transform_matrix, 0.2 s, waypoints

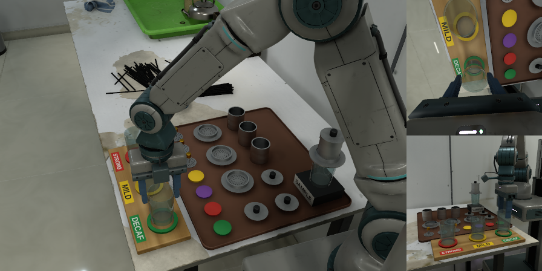R 353 341 110, 0 0 -100, -4 -100 0, 59. Camera -229 427 743, 74 -23 -63, -29 -96 2
matrix: 0.999 -0.035 -0.004 0.353 -0.035 -0.999 -0.002 0.341 -0.004 0.002 -1.000 0.110; gripper: 0.059

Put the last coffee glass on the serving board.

matrix: 0.999 -0.035 -0.002 0.353 -0.035 -0.999 -0.001 0.341 -0.002 0.001 -1.000 0.102; gripper: 0.055
